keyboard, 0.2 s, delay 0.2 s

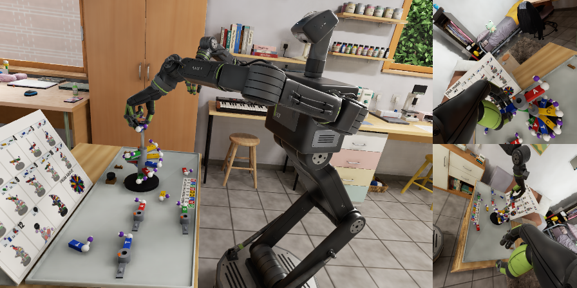R -65 239 1207, 0 100 0, -46 0 -89, 32, tips 15 23 124, 24 70 126, 6 70 125, -10 40 66, -21 39 60. L -215 300 844, -2 100 -3, 100 2 5, 11, tips 15 -32 125, 25 -58 125, 6 -58 125, -10 -43 56, -22 -42 51. Base. Camera 547, 4 37 93, 99 -11 0

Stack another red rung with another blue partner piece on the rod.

L> d1 f23 x10
